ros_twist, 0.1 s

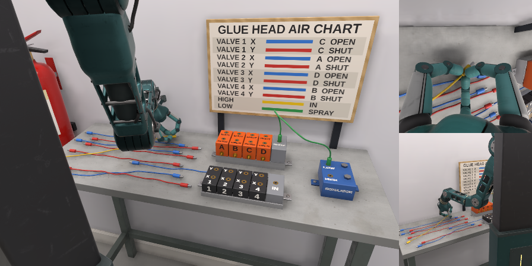R 497 240 21, 34 -31 -89, -32 -93 20, 8, tips 0 -14 136, 7 4 133, -13 7 136. Base. Camera -194 -362 534, 72 50 -48, 54 -84 -5

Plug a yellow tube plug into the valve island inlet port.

twist: {linear: {x: -0.066, y: -0.126, z: 0.166}, angular: {x: 0.75, y: -0.08, z: -0.58}}
gripper: {position: 0.000}
thumb: {thumb_x: 0.000, thumb_y: 0.000, thumb_z: 0.000}
index: {index_x: 0.000, index_y: 0.000, index_z: 0.000}
middle: {middle_x: 0.000, middle_y: 0.000, middle_z: 0.000}
cmd_vel: {linear: {x: 0.000, y: 0.000}, angular: {z: 0.00}}
